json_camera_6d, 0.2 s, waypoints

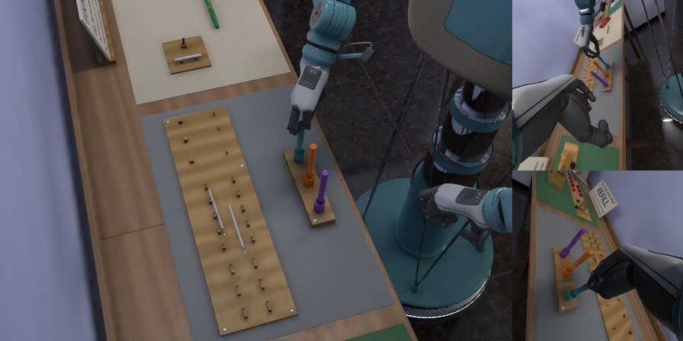R 98 -93 1243, -5 60 80, -48 69 -55, 0, tips 17 41 122, 22 43 121, 5 60 126. L 320 96 1021, 0 58 82, 78 51 -35, 29, tips 16 -17 107, 16 -77 108, 6 -44 75. Base. Camera 1097, 0 -57 -82
{"right": {"position": [0.098, -0.093, 1.243], "rotation": [0.878, 0.410, -0.249, -0.477, 0.690, -0.545], "gripper": 0.000, "thumb": [0.017, 0.041, 0.122], "index": [0.022, 0.043, 0.121], "middle": [0.005, 0.060, 0.126]}, "left": {"position": [0.320, 0.096, 1.021], "rotation": [0.621, -0.640, 0.454, 0.784, 0.510, -0.354], "gripper": 0.029, "thumb": [0.016, -0.017, 0.107], "index": [0.016, -0.077, 0.108], "middle": [0.006, -0.044, 0.075]}, "base": [0.000, 0.000, 0.000]}

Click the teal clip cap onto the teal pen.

{"right": {"position": [0.098, -0.083, 1.257], "rotation": [0.850, 0.448, -0.277, -0.524, 0.670, -0.526], "gripper": 0.000, "thumb": [0.018, 0.067, 0.109], "index": [0.020, 0.040, 0.119], "middle": [0.005, 0.039, 0.115]}, "left": {"position": [0.320, 0.096, 1.022], "rotation": [0.621, -0.640, 0.454, 0.784, 0.510, -0.354], "gripper": 0.029, "thumb": [0.015, -0.016, 0.107], "index": [0.016, -0.077, 0.108], "middle": [0.006, -0.044, 0.074]}, "base": [0.000, 0.000, 0.000]}
